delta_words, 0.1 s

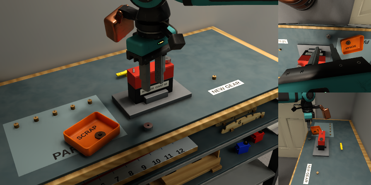R 23 382 605, 1 100 0, -71 1 -70, 34. Camera 520, -1 56 83, 100 2 0

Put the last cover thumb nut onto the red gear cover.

R left 5 down 29 near 16 tipnear 1 ccw 39
